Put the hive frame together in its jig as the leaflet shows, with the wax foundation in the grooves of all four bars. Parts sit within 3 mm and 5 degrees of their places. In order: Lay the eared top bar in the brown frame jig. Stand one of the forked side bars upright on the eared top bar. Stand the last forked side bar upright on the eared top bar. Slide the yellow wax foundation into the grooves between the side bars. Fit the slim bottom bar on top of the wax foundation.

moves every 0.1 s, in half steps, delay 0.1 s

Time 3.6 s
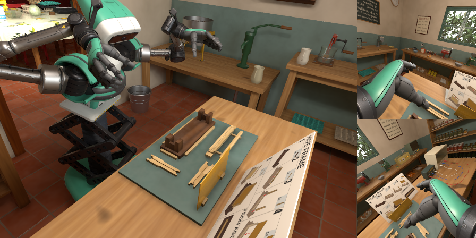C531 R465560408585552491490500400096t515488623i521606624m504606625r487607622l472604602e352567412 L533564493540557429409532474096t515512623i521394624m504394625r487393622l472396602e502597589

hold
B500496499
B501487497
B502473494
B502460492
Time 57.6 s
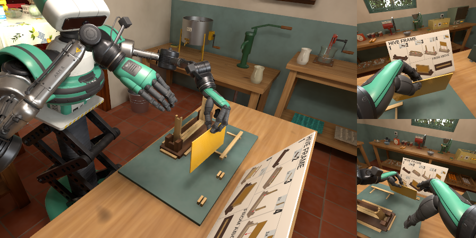C531 R488572397533587536582492444096t515488623i521606624m504606625r487607622l472604602e401584346 L532601408482585450416514553000t515461624i524449626m507447625r490459557l478459552e492584526

L480448595504502503500r500499499l500499499
L480448595504502503500
L480448595503502505500
L480450595503502505500t503488496r500499499
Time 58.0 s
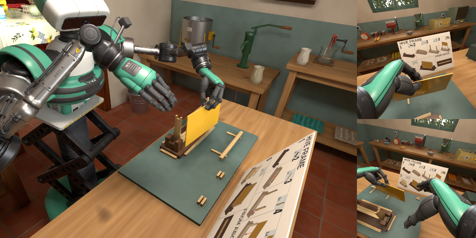C531 R488572396533587536582492444096t515488623i521606624m504606625r487607622l472604602e401584346 L529590428480585451416511553000t515461624i524449626m507447625r490458556l478459551e489581542

L480450595e474478572
L481452593504500503500
L482452585504500505500
L485464573
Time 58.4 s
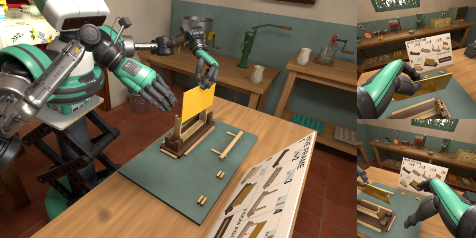C531 R488572397533587536582492444096t515488623i521606624m504606625r487607622l472604602e401584346 L525580447479585453415508553000t515461624i524449626m507447625r490457556l478458551e483577556

L489482561502502504500
L492502544
L495514522
L499518507
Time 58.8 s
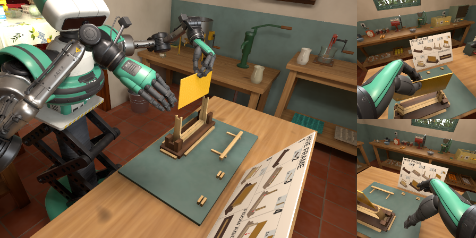C531 R488572397534587536582492444096t515488623i521606624m504606625r487607622l472604602e401584346 L523578458477585454416506553000t515461624i524449626m507447625r490457556l478458551e479577562

hold
hold
hold
hold
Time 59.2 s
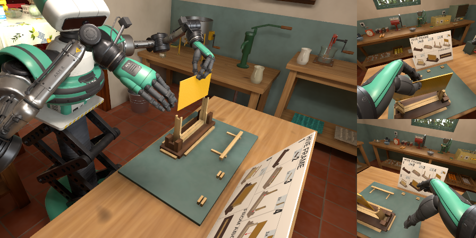C531 R488572396533587536582492444096t515488623i521606624m504606625r487607622l472604602e401584346 L523580458476585454416506554000t515461624i524449626m507447625r490457556l478458551e479578563

hold
L500510500502492499500
L499520498504486498500
L497524499504488498500
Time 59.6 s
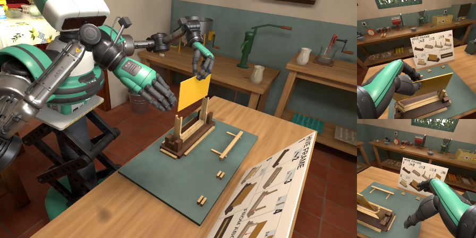C531 R488572397533587536582492444096t515488623i521606624m504606625r487607622l472604602e401584346 L523582458479586454413506550000t515461624i524449626m507447625r490457556l478458551e478578563

L498520501502494499500
hold
hold
hold
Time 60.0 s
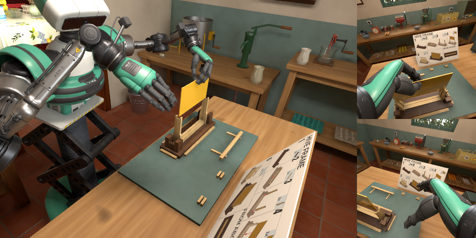C531 R488572397533587536582492444096t515488623i521606624m504606625r487607622l472604602e401584346 L523585458481587454412505547000t515461624i524449626m507447625r490457556l478458551e478578564

hold
L500500500
hold
hold
hold
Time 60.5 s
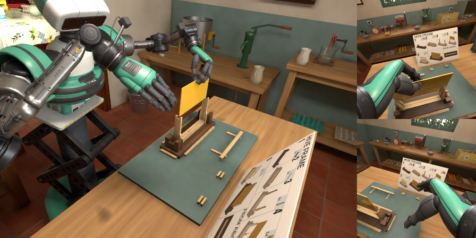C531 R488572397534587536582492444096t515488623i521606624m504606625r487607622l472604602e401584346 L523585458481587454412506547000t515461624i524449626m507447625r490457556l478458551e478578564

hold
L500500500t503488496i498506498m499506497
L500504500
L500508500
L500510500
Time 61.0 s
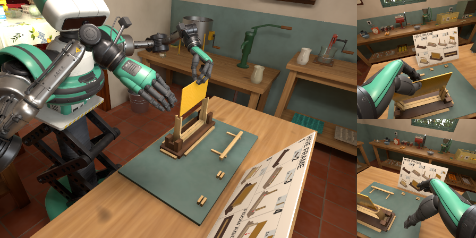C531 R488572396534587536582492444096t515488623i521606624m504606625r487607622l472604602e401584346 L523586458481587454412506547000t515461624i524448626m506448625r490457556l478458551e478579564

L498512501
L498512501502500499500
L500510500
L500510500
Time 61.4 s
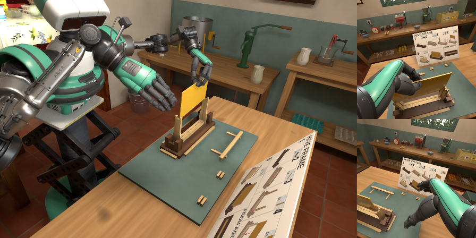C531 R488572397534587536582492444096t515488623i521606624m504606625r487607622l472604602e401584346 L523588458481587454412506547000t515461624i524448626m506448625r490457556l478458551e477579565

L500510500
L501510502
L501512502
L498510501
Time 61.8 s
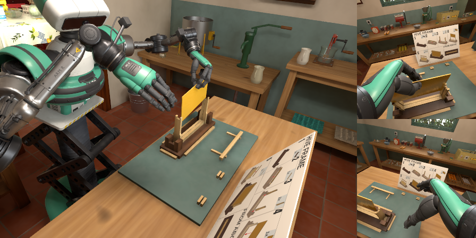C531 R488572396534587536582492444096t515488623i521606624m504606625r487607622l472604602e401584346 L523590458481587454412506547000t516461624i524448626m506448625r490457556l478458551e477580565

L500498500
hold
hold
hold
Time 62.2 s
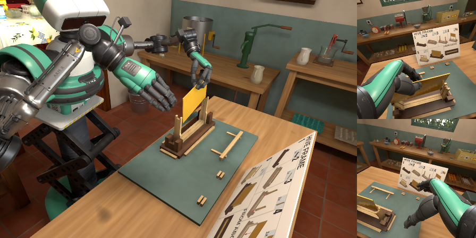C531 R488572396533587536582492444096t515488623i521606624m504606625r487607622l472604602e401584346 L523590458481587455412505547000t516461624i524448626m506448625r490457556l478458551e477580565

hold
hold
hold
L500486500
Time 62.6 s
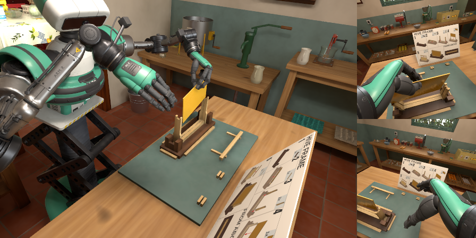C531 R488572396534587536582492444096t515488623i521606624m504606625r487607622l472604602e401584346 L523590458481587455412505547000t516461624i524448626m506448625r490457556l478458551e477580565

L500472500t502488496i499508497m500504498
L498464501
L498464501
L499468498
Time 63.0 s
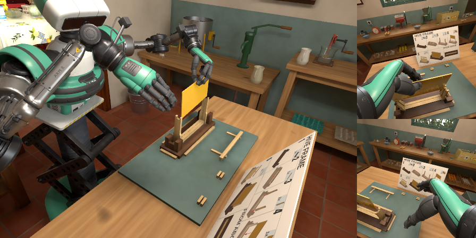C531 R488572396534587536582492444096t515488623i521606624m504606625r487607622l472604602e401584346 L523584458481587455412505547000t516462624i525449626m506447625r490457556l478458551e478578564

L499474498
L500484500
hold
hold
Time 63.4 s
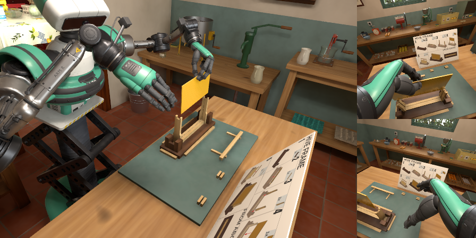C531 R488572396534587536582492444096t515488623i521606624m504606625r487607622l472604602e401584346 L523581458481587455412506547000t516462624i525449626m507447625r490457556l478458551e479578562

hold
hold
L499508503495500504500
L499518503491500509500
L499520503493500508500
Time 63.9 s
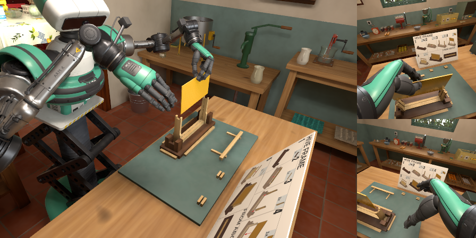C531 R488572396534587536582492444096t515488623i521606624m504606625r487607622l472604602e401584346 L523583458478585452412504547000t516462624i525449626m507447625r490457556l478458551e478579564

L501518502
L500510500
hold
hold
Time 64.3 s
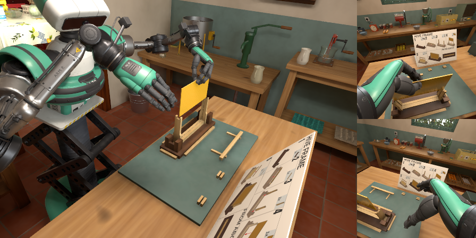C531 R488572396533587536582492444096t515488623i521606624m504606625r487607622l472604602e401584346 L523585458477584451412504547000t516462624i525449626m507447625r490457556l478458551e477580564

hold
hold
hold
L500500500499498503500
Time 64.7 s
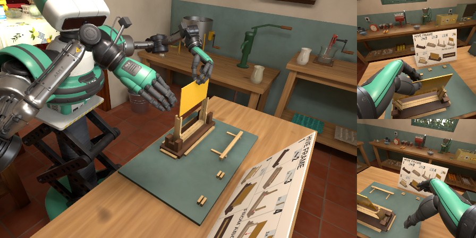C531 R488572397534587536582492444096t515488623i521606624m504606625r487607622l472604602e401584346 L523585458477584451412503547000t516462624i525449626m507447625r490457556l478458551e477580564

L497504499
L497508499498500501500
L500510500
L501510502
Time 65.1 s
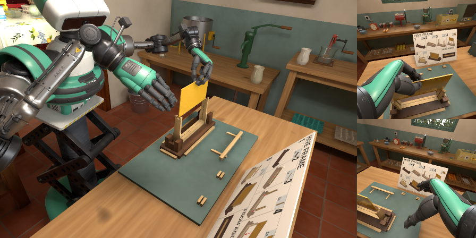C531 R488572396534587536582492444096t515488623i521606624m504606625r487607622l472604602e401584346 L523587458476583450412503547000t516462624i525449626m507447625r490457556l478458551e477580565

L500510500
L500510500
L500512500
L498512501
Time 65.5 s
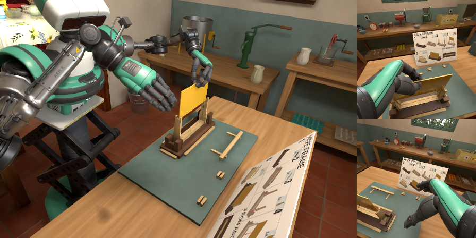C531 R488572396534587536582492444096t515488623i521606624m504606625r487607622l472604602e401584346 L523589458477583450412503547000t516462624i525449626m507447625r490457556l478458551e476581565

L498510501
L500510500
L500508500
hold
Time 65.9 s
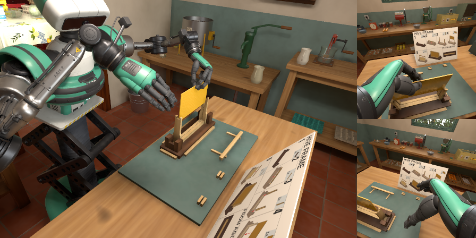C531 R488572397534587536582492444096t515488623i521606624m504606625r487607622l472604602e401584346 L523591458477583450412503547000t516462624i525449626m507447625r490457556l478458551e476582566

hold
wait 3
L500514500
L500528500
L498538501
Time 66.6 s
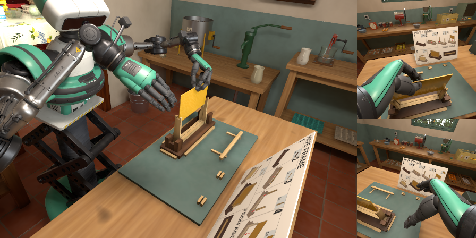C531 R488572396534587536582492444096t515488623i521606624m504606625r487607622l472604602e401584346 L523594458476583450412503547000t516462624i525449626m507447625r490457556l478458551e475583566

L498538501
L500540500
L500538500502500499500i497508497e494502507
L500538500
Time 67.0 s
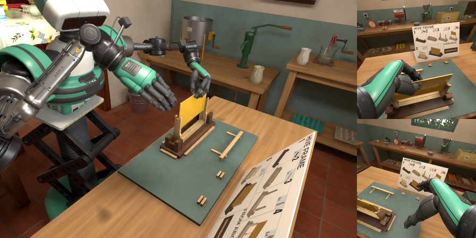C531 R488572397534587536582492444096t515488623i521606624m504606625r487607622l472604602e401584346 L523603458476584450412503547000t516462624i525449626m507447625r490457556l478458551e474584568

L500536500
L499540503
L499538503
L499534503
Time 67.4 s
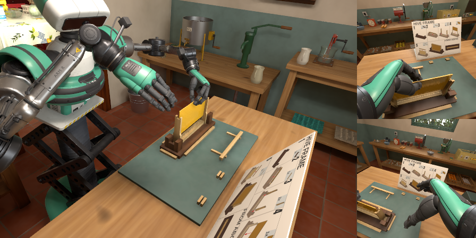C531 R488572396534587536582492444096t515488623i521606624m504606625r487607622l472604602e402584346 L523611459477584451412503547000t516462624i525449626m507447625r490457556l478458551e473586569

L500524500
L500514500
hold
hold
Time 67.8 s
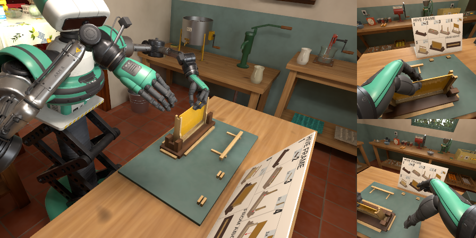C531 R488572397534587536582492444096t515488623i521606624m504606625r487607622l472604602e402584346 L523614459477584451412503547000t516462624i525449626m507447625r490457556l478458551e472587569

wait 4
L500502500
L500506500
L500510500
L500508500
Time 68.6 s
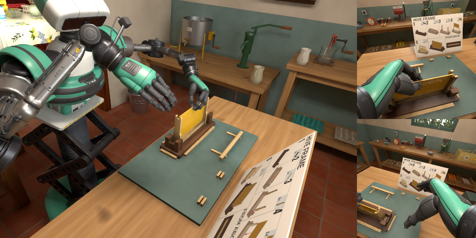C531 R488572396534587536582492444096t515488623i521606624m504606625r487607622l472604602e402584346 L523616459477584450412503547000t516462624i525449626m507447625r490457556l478458551e472587569

L500508500499500503500
L500508500
hold
L500498500
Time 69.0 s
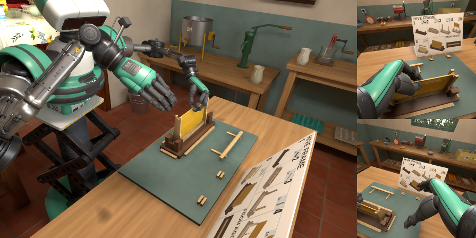C531 R488572397534587536582492444096t515488623i521606624m504606625r487607622l472604602e402584346 L523616459476583450412502547000t516462624i525449626m507447625r490457556l478458551e472587569

hold
hold
hold
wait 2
Lt502493498i498504498m500503499
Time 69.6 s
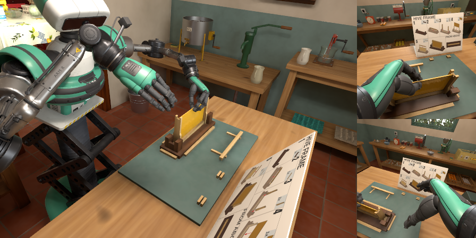C531 R488572397534587536582492444096t515488623i521606624m504606625r487607622l472604602e402584346 L523616459476583450412502547000t516462624i524449626m507447625r490457556l478458551e472587569

L498498501t500499500i500501500m500501500
Lt500501500i500499500m500499500
Lt500502500i500499500m500498500
L500498500t500502500i500498500m500498500
Lt500502500i501495501m500497500
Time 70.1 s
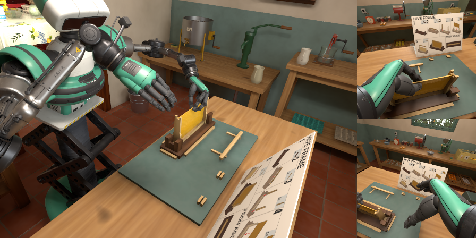C531 R488572397534587536582492444096t515488623i521606624m504606625r487607622l472604602e402584346 L523616459476583450412502547002t515465625i524450626m507445626r490457556l478458551e472587569

Lt500506499i501487500m500493499r500502502l500501501
Lt500506499i500484498r500502506l501502505
Lt500503500i500490499m500495500r500501505l500501504
Lt500499501i500497500r500501504l500501503
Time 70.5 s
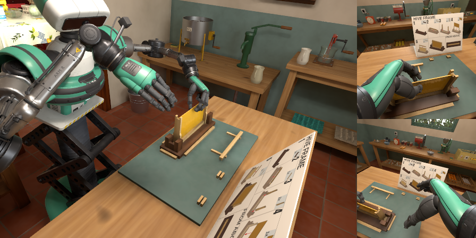C531 R488572397534587536582492444096t515488623i521606624m504606625r487607622l472604602e402584346 L523616459476583450412502547018t515471624i524437625m507439625r490459560l478460555e472587569

Lt500501501i500498501m500496501l500500502
L500486500t500504500i499497500m500494500r500500502
L500466500r500500502
L514460493r500500502l500500502
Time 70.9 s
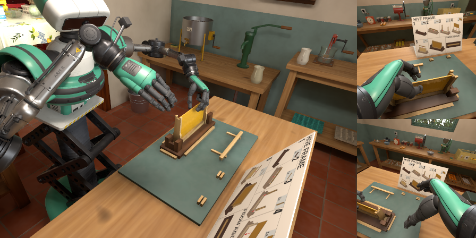C531 R488572397533587536582492444096t515488623i521606624m504606625r487607622l472604602e402584346 L523613459476583450412502547024t515473625i523434626m507433625r490460563l478460557e473587569

L533470487502502499500t500501500i500499500r500500502
L559500479505504497500r500500502
L580530472505506497500r500500502l501500501
L590550467506506499500l501501502
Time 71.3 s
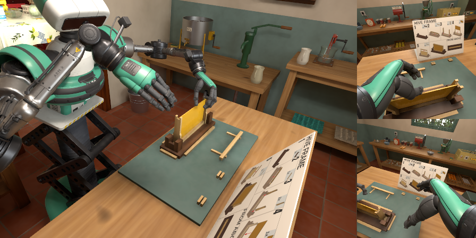C531 R488572397534587536582492444096t515488623i521606624m504606625r487607622l472604602e402584346 L534612455475585453413502549026t515474624i523433626m507432625r490460565l478460558e479589560

L592554466508506498500l501500501
L593554468507506497500l500500501e538512416
L593554468507506497500
L589554469507504497500
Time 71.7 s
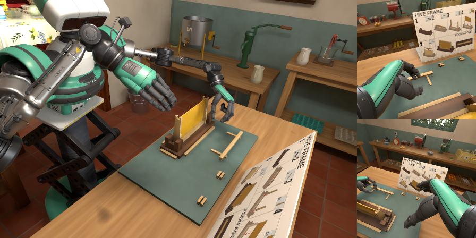C531 R488572397534587536582492444096t515488623i521606624m504606625r487607622l472604602e402584346 L553623448473587459416500554026t515474624i523433626m507432625r490460566l479461560e487592542

L580556469505504497500
L562556478505502496500
L540558486503502496500
L520552495
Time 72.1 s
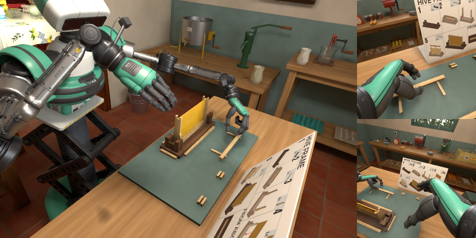C531 R488572396534587536582492444096t515488623i521606624m504606625r487607622l472604602e402584346 L566634443473589462418499557026t515474624i523433626m507432625r490460566l479461560e490593524

L508540498
L503524501
hold
hold
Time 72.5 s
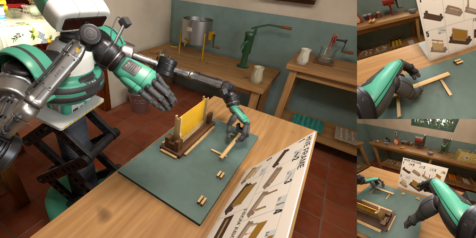C531 R488572397534587536582492444096t515488623i521606624m504606625r487607622l472604602e402584346 L567640443474589462417500556026t515474624i523433626m507432625r490460566l479461560e490595521

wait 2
L500500500
L502502499502500499500
L504506498
L504508498
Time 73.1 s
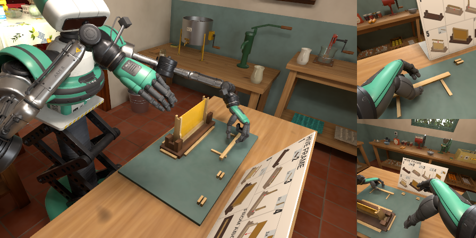C531 R488572397534587536582492444096t515488623i521606624m504606625r487607622l472604602e402584346 L567641443474589463417500556026t515474624i523433626m507432625r490460566l479461560e490595520

L502510499
L500510500
L498510501
L498510501
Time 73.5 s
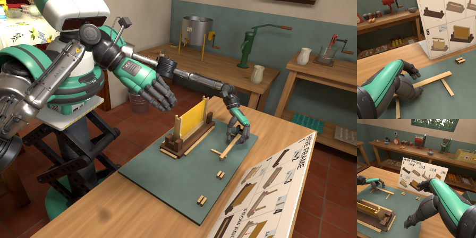C531 R488572396534587536582492444096t515488623i521606624m504606625r487607622l472604602e402584346 L568643442474589463417500556026t515474624i523433626m507432625r490460566l479461560e490596519

L500510500
L500510500
L499508498
L498508501
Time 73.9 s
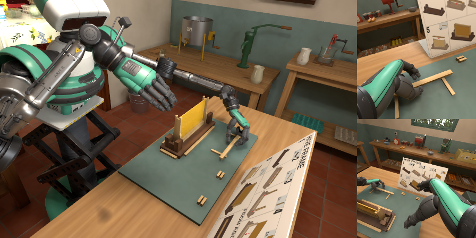C531 R488572396534587536582492444096t515488623i521606624m504606625r487607622l472604602e402584346 L568645442474589463417499556026t515474624i523433626m507432625r490460566l479461560e489597519

L500508500
L501510502
L500510500
L500510500
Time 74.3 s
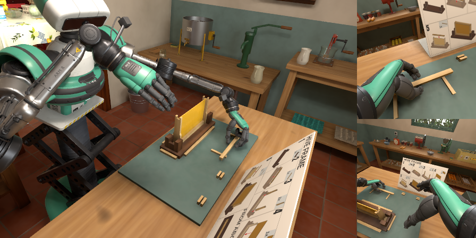C531 R488572396534587536582492444096t515488623i521606624m504606625r487607622l472604602e402584346 L568647442474589463417499556026t515474624i523433626m507432625r490460566l479461560e489598518

L500508500
L500498500
Lm499499501
hold
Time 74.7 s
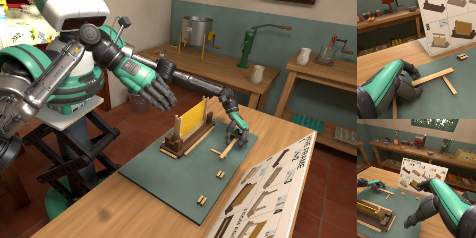C531 R488572397534587536582492444096t515488623i521606624m504606625r487607622l472604602e402584346 L568647442474589463417500556026t515474624i523433626m507433625r490460566l479461560e489598518

hold
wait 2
Lt500497500i500503500m500502500
Lt500494500i500505500m500505500
Li500506500
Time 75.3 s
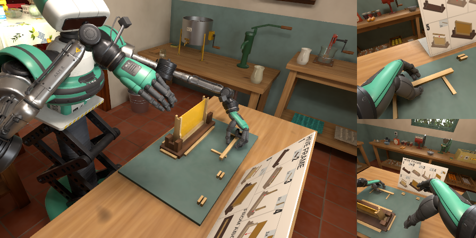C531 R488572396534587536582492444096t515488623i521606624m504606625r487607622l472604602e402584346 L568647442474589463417500556024t515473625i523434626m506433625r490460566l479461560e489598518

Lt500495500i500506500m500505500
L498498501t500495500i500506500m500505500
Lt500495500i500506500m500505500
Lt500500499i500501500m500505500
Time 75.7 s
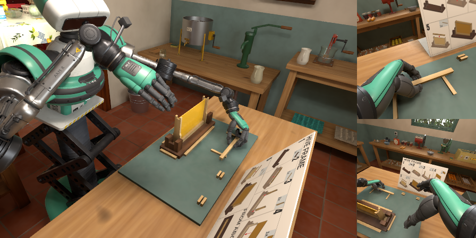C531 R488572396534587536582492444096t515488623i521606624m504606625r487607622l472604602e402584346 L568647442474589463417500556012t515467625i524441626m506439625r490460566l479461560e489598518

L500500500t500498499i500503499m500501500
Lt501490497i499505498m500503498r500500499l500500499
Lt502483495i499508497m500505497r500500497l500500497
L500496500t502480494i498509497m500507497l501500497
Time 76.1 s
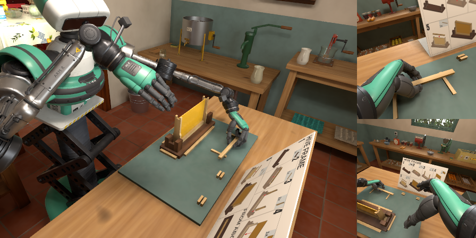C531 R488572396534587536582492444096t515488623i521606624m504606625r487607622l472604602e402584346 L568647442474589463417500556010t515467624i524442626m506441625r490460565l479461559e489598518

L500478500i498510497m499507497r500500497
L496456502r500500497l501499498
L481440507t502483494m499508496l500500498
L462434513499500498500i498510496r500500497l500500498
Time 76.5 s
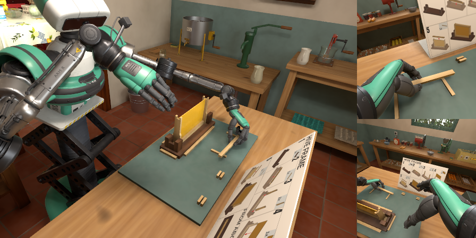C531 R488572396533587536582492444096t515488623i521606624m504606625r487607622l472604602e402584346 L567642443474589463417500556009t515465624i524442626m506441625r491460561l479460556e490596522

L439428522r499500497l500500498
L421426526497500499500
L412424528r500499498l500499498e479478598
L410424529
